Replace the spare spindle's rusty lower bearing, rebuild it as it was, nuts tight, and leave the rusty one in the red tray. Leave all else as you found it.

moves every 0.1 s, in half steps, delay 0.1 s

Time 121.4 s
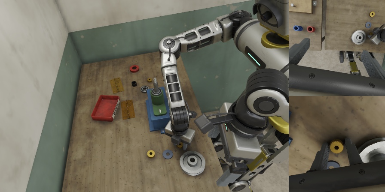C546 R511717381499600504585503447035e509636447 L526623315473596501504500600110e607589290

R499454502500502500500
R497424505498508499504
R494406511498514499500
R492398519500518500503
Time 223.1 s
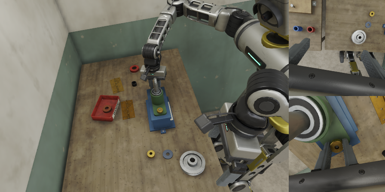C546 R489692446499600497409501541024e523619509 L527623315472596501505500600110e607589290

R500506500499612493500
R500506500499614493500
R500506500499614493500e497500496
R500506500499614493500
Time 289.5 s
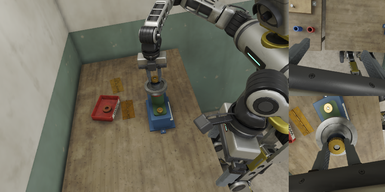C546 R491661429500600500600500493031e520599495 L526624315473596501505500600110e607589290

hold
R502494501500500500500
hold
R500502500500492500500
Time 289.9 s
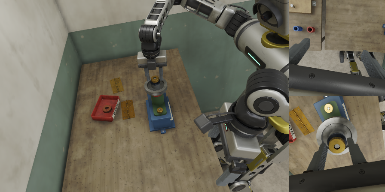C546 R491660430500600500600500493044e520598496 L526624315472596501505500600110e607589290

R500504500500452500500
R500506500500412500500e497508501
R500504500500390500500
R498502499500386500500
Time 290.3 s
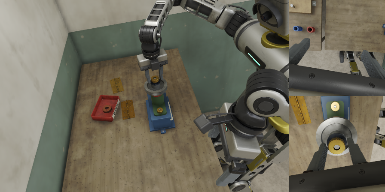C546 R491661430500600500589500545044e520600496 L526624315473596501505500600110e607589290

R500500500500386500500
R500500500500386500500
R500500500500386500500
R500500500500386500500e497508501
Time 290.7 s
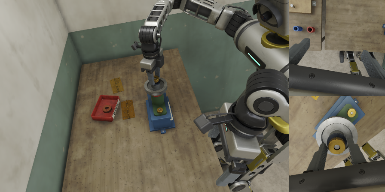C546 R491661430500600500527500596044e518604496 L526624315472596501505500600110e607589290

R500500500499386502500
R500500500499386502500
R500502500500386500500
R500500500500386500500
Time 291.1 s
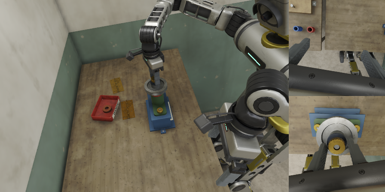C546 R491661430500600500456500590044e518606497 L526624315472596501505500600110e607589290

R500500500500386500500e498506499
R500500500500386500500
R500500500500386500500
R500500500500386500500
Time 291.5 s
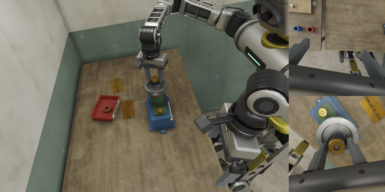C546 R491661430500600500404500527044e517608497 L526624315472596501505500600110e607589290

R500500500500384500500
R500500500500384500500e498504499
R500500500500386500500
R500500500500386500500
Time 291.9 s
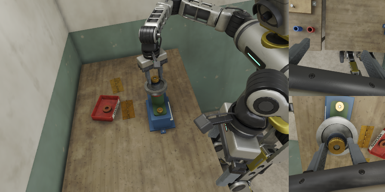C546 R491661430500600500421500438044e517610497 L526623315472596501505500600110e607589290

R500500500500386500500
R500500500500386500500
R500500500500386500500e498506499
R500500500500386500500
